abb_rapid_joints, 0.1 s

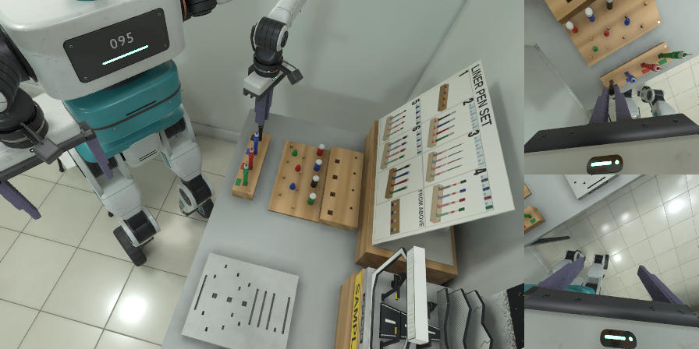R joints -17 133 38 133 -50 73 -123, 297 -224 262, 0 0 -100, 0 -100 0, 128. L joints 113 75 -115 141 -88 84 -100, 288 272 133, 0 0 -100, 25 -97 0, 14. Torso joints 366. Base. Camera 747 -195 817, -38 41 -83, 66 75 7
T_ROB_R: MoveAbsJ [-16.6,132.6,37.8,133.0,-50.0,73.1,-122.6], vmax, fine, tool0;
T_ROB_R: g_MoveTo 128.0;
T_ROB_L: MoveAbsJ [113.3,74.7,-114.6,141.4,-87.9,83.9,-100.1], vmax, fine, tool0;
T_ROB_L: g_MoveTo 13.7;
Set_torso [365.6];
Set_base [0.0,0.0,0.0];

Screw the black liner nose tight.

T_ROB_R: MoveAbsJ [-16.7,132.6,37.8,133.1,-50.1,72.9,-122.5], vmax, fine, tool0;
T_ROB_L: MoveAbsJ [113.1,74.7,-114.6,141.4,-88.0,83.8,-120.5], vmax, fine, tool0;
T_ROB_L: g_MoveTo 0.0;
Set_torso [366.5];
